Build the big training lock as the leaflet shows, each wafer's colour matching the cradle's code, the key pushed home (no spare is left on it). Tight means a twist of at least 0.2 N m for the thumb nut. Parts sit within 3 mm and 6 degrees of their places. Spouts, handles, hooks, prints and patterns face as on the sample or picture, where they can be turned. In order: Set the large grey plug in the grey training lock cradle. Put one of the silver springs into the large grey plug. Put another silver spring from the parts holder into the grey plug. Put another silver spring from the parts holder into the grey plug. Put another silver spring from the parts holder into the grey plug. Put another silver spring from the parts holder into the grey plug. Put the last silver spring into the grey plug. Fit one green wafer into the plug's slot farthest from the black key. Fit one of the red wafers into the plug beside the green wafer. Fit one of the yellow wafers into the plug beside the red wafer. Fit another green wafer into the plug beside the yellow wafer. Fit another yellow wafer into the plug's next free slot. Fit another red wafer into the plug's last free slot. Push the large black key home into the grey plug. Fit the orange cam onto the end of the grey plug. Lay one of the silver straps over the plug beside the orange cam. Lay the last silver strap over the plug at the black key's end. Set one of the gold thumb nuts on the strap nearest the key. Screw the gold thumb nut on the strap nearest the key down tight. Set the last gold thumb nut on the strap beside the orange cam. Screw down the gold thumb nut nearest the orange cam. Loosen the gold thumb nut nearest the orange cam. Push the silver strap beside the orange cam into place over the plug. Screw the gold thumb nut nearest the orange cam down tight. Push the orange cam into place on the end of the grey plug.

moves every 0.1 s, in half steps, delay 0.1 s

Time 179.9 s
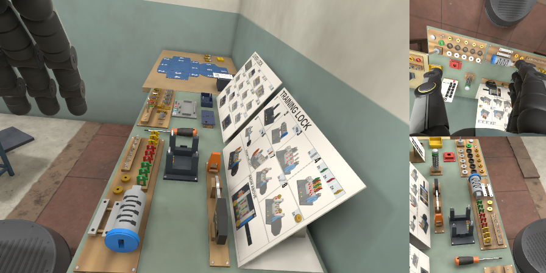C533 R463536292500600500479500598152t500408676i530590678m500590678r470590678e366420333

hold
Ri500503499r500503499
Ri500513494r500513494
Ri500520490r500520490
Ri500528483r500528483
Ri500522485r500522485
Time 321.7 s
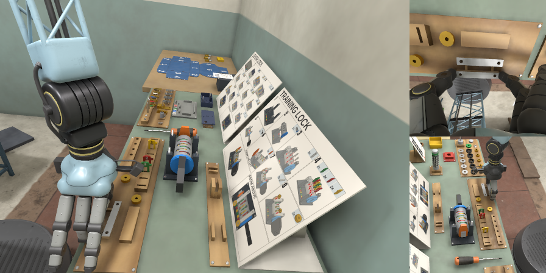C533 R453619339499600498503498400093t500440676i530624658m500556678r470624658e414444366

Rt500510500i500493506m500482499r500493506
Rt500514499i500492506m500481498r500492506
R500498500i500492506m500481498r500492506
R498486501500498500500i500492506r500492506
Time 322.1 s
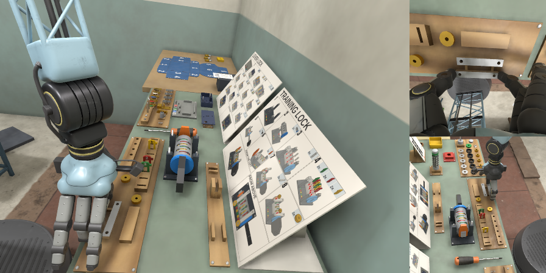C533 R453619339499600498503498400090t500441676i530614666m500555678r470614666e414444366

R498470501500492500500i500492505r500492505
R501444502500480500500i500492505r500492505
R505424504500466500500i500493504m500480498r500493504
R513428520500458500500i500493504r500493504
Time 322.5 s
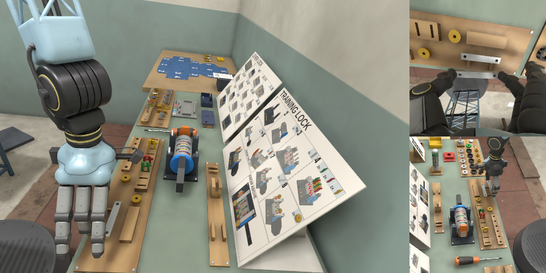C533 R453608339500600498518498402090t500441676i530605672m500555678r470605672e405437367

R524444541500456500500
R542464566500454500500i500495502r500495502
R552478585500452500500
R561486592500452500500i500497501r500497501
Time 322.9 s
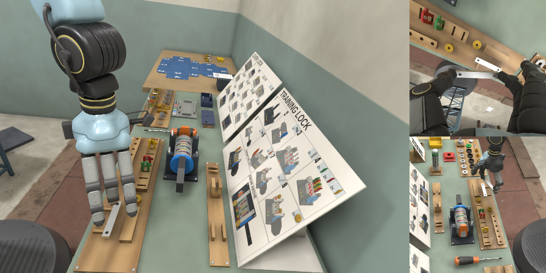C533 R461599353501600498551498414090t500441676i530598675m500555678r470598675e399433372

R562488594500450500500i500496501r500496502
R559488593500450500500
R559488593500452500500
R559486593502452499500
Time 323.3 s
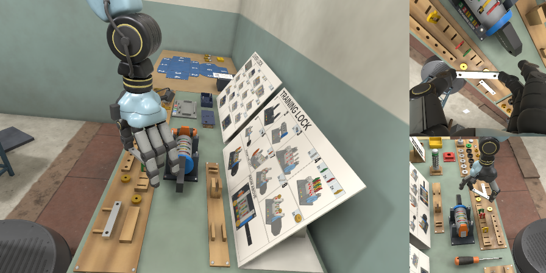C533 R475596373501600498579498439090t500442676i530594676m500555678r470595676e402436379

R559486593502450499500
R559488593502450499500
R559488593502452499500
R555488586500454500500
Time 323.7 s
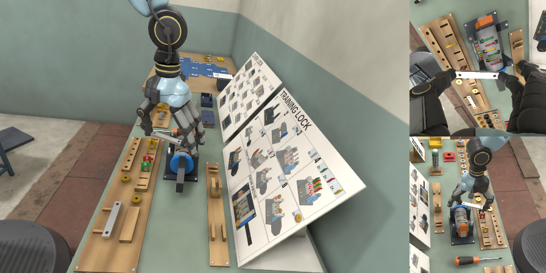C533 R487594394501600499596498473090t500442676i530594676m500555678r470594677e407441383

R550488577500458500500
R538496559502466499500
R525504539502476499500
R511516517502486499500
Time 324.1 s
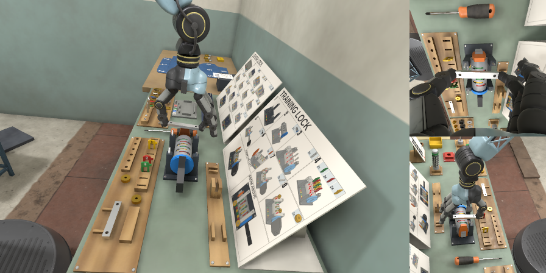C533 R496593407501600499600499499090t500442676i530594676m500555678r470594677e412446386

R503524505502492499500
R500518500
hold
hold
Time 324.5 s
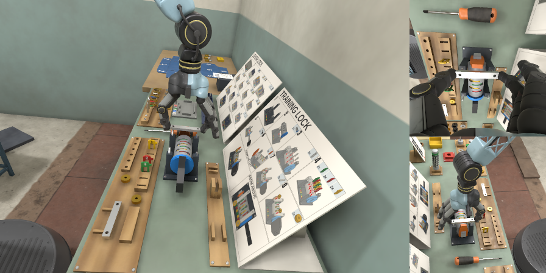C533 R497596408502600500600498503090t500442676i530594676m500555678r470594677e414448386

hold
hold
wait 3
R499502498504500498500
R498506496505500497500
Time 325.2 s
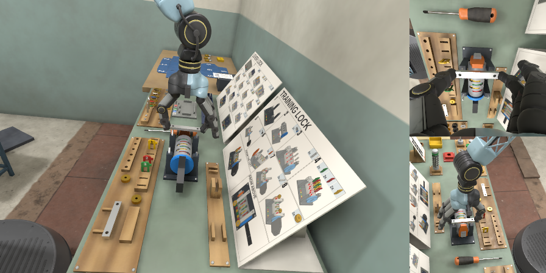C533 R496596408502600501600498503090t500442676i530594676m500555678r470594677e413448386

R498506496
R498506501502500499500
hold
R500504500
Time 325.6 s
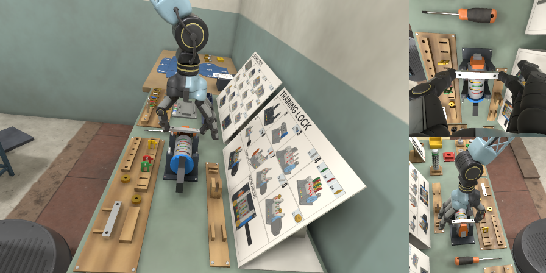C533 R496598408503600503600497503090t500442676i530594676m500555678r470594677e414448384

hold
hold
hold
R499504498
R500510500
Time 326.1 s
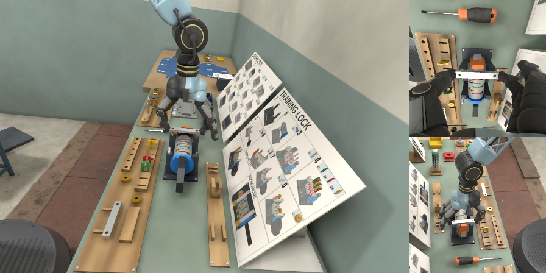C533 R496598408503600503600497503090t500442676i530594676m500555678r470594677e414448385

R500510500
R500508500
R499508498
R500510500
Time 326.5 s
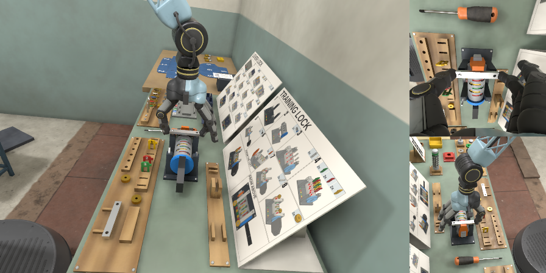C533 R496600408503600503600497503090t500442676i530594676m500555678r470594677e415449385

R500512500
R500510500
hold
hold
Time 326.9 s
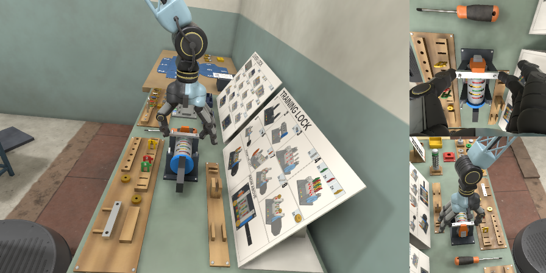C533 R496603408503600503600497503090t500442676i530594676m500555678r470594677e416450385

hold
hold
Rt500507500m500490499
Rt500501500m500500501
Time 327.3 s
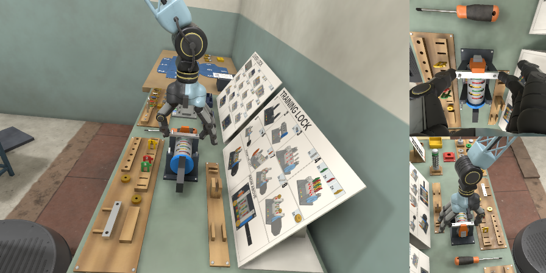C533 R496603408503600503600497503090t500441676i530594676m500555678r470594677e416450385

Rt500501500m500499500
Rt500501500m500499500
Rt500490501i500530482m500496500r500530481
Rt500493501i500526485m500490500r500525485
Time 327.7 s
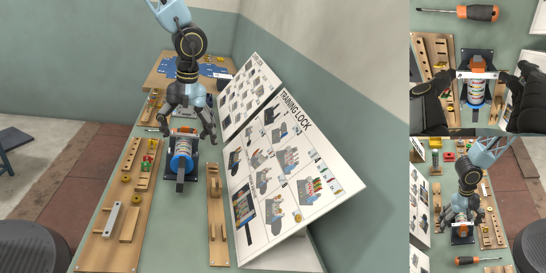C533 R496603408503600503600497503094t500441676i530595676m500557678r470595676e416450385

R500494500t500499501i500511494m500486499r500511493
R499482498t500504501i500497502m500485499r500498502
R497466499500504500500i500495504r500495503
R495448498500512500500t500500499i500514488m500510500r500514488
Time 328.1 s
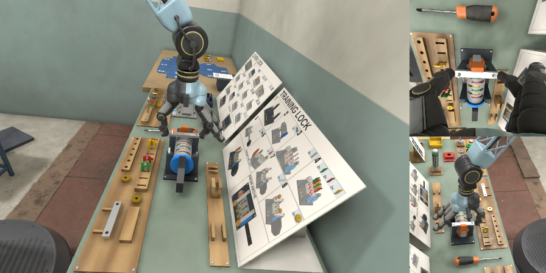C533 R497599408504600503600496502092t500437677i530610669m500552678r470610669e414448385

R491452491500520500500i500515488m500513500r500515488
R486470478498524501500i500512490m500514500
R478492455498530501500i500508493m500504499
R467506434500538500500i500503497m500499500
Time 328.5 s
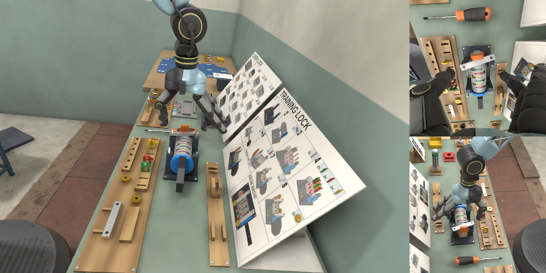C533 R494592404504600502599496487105t500436676i530623659m500564678r470623659e409443384

R458512418500544500500
R456514413499548503500
R455516411499548503500
R454514409498548501500
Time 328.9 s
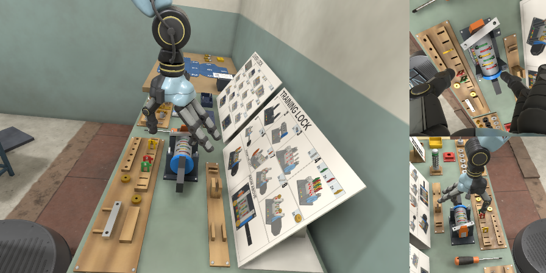C533 R485595386503600500589497454103t500436676i530625657m500563678r470625657e405439380

R454514409498548501500
R453516412499548503500
R454516409499550503500
R454514409498550501500
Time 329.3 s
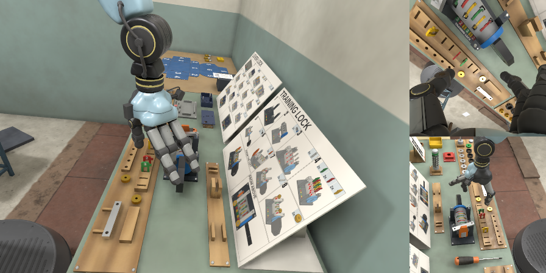C533 R475598366502600499566498425103t500436676i530625657m500562678r470625657e403437376

R455514411498548501500
R455516411499548503500
R458518418501544502500
R465520430500540500500
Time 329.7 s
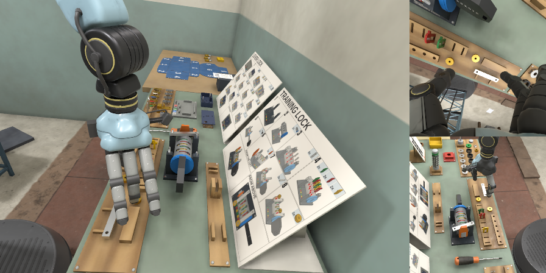C533 R465602347501600498534498406103t500436676i530625657m500562678r470625657e404436370

R475530454498536501500
R488546477499532503500
R495550491499524503500
R498540496498514501500
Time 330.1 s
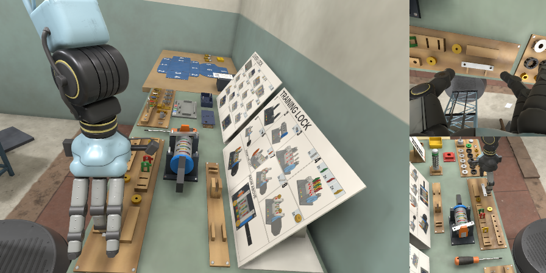C533 R461610338499600498508498400103t500436676i530625657m500562678r470625657e411441368

R500524500499506498500
hold
R500502500
hold
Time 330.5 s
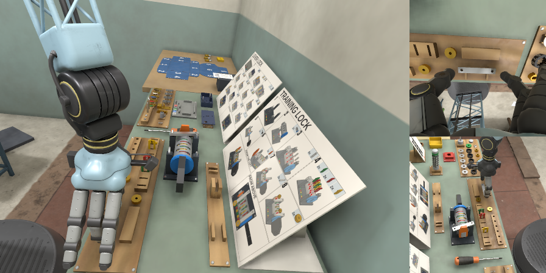C533 R461614338500600498503498400103t500436676i530625657m500562678r470625657e413443368

hold
hold
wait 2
R500510500
R499522498
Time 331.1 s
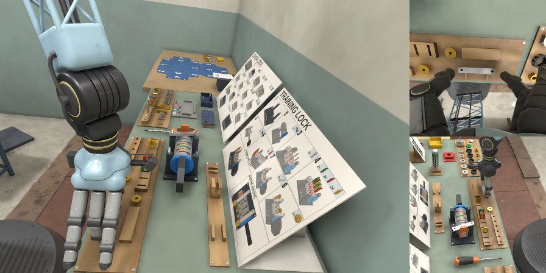C533 R461614338500600498504498400103t500436676i530625657m500562678r470625657e413444368

R499526498
R501522497t500501500m500499500
R501512497t500505500m500495500
R500506500t500508500m500492500
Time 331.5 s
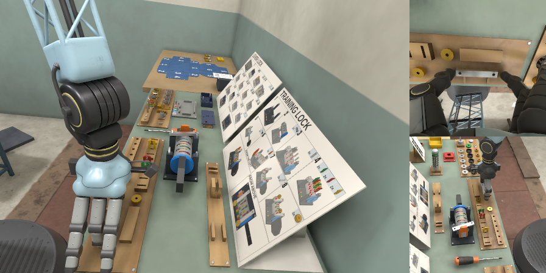C533 R461619338500600498504498400102t500437676i530625657m500562678r470625657e417447366

Rt500510500m500489500
Rt500501500i500499501m500496500r500499500
Rt500504500i500494505m500490500r500496503
Rt500509500i500493506m500483499r500493506
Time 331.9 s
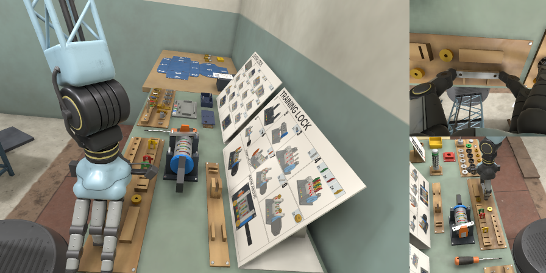C533 R461620338500600498504498400093t500441676i530624657m500557678r470623658e417447366

Rt500511500i500492506m500483499r500492506
Rt500514499i500492506m500481498r500492506
R500498500i500492506r500492506
R500486500500498500500t500514499i500492505r500492505
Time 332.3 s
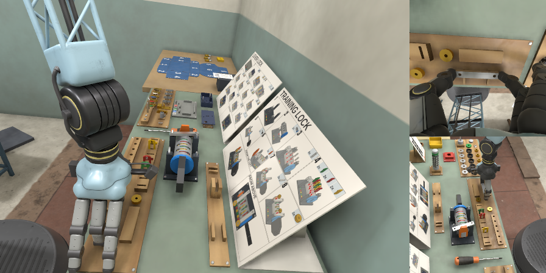C533 R461620338500600498504498400090t500441676i530615665m500555678r470615665e417447366

R500470500500492500500i500492505r500492505
R498444501500474500500i500492505r500492505
R500424500500458500500i500492505r500492505
R506420508500450500500i500492505m500480499r500492505
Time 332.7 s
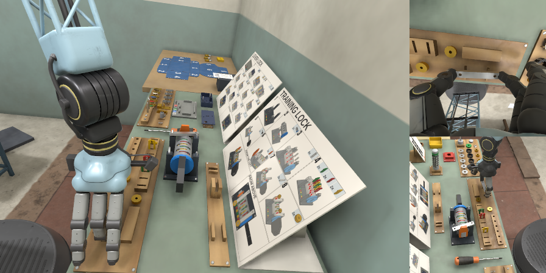C533 R461611338500600498517498402090t500442676i530605671m500556678r470605671e408439366

R518428522500444500500i500493504r500492504
R536450546500440500500
R551474566500440500500
R565490579499440503500m500480498r500498501
